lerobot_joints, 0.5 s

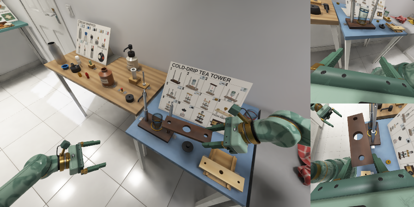R joints 90 73 -115 131 -110 32 -22, 363 -183 216, 25 62 -74, 93 -36 1, 57. L joints -14 44 -11 92 132 -54 98, 349 266 56, 44 -79 -43, -86 -50 5, 110. Torso joints 405. Base. Head 2 48. Camera 123 3 660, 67 2 -74, 4 -100 0
{"right_j1.pos": 89.7, "right_j2.pos": 73.1, "right_j3.pos": -115.0, "right_j4.pos": 130.5, "right_j5.pos": -109.6, "right_j6.pos": 31.8, "right_j7.pos": -22.2, "right_grip.pos": 52, "left_j1.pos": -13.8, "left_j2.pos": 44.5, "left_j3.pos": -10.7, "left_j4.pos": 92.2, "left_j5.pos": 132.1, "left_j6.pos": -54.1, "left_j7.pos": 97.8, "left_grip.pos": 100, "t1.pos": 404.7, "forward.pos": 0.0, "left.pos": 0.0, "turn_left.pos": 0.0, "pan.pos": 2.1, "tilt.pos": 47.9}

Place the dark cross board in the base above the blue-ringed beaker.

{"right_j1.pos": 93.1, "right_j2.pos": 55.9, "right_j3.pos": -105.4, "right_j4.pos": 129.4, "right_j5.pos": -126.1, "right_j6.pos": 42.6, "right_j7.pos": 8.8, "right_grip.pos": 43, "left_j1.pos": -13.7, "left_j2.pos": 44.4, "left_j3.pos": -10.7, "left_j4.pos": 92.1, "left_j5.pos": 132.1, "left_j6.pos": -54.1, "left_j7.pos": 97.7, "left_grip.pos": 100, "t1.pos": 405.2, "forward.pos": -0.2, "left.pos": 0.2, "turn_left.pos": 0.0, "pan.pos": 2.0, "tilt.pos": 47.9}
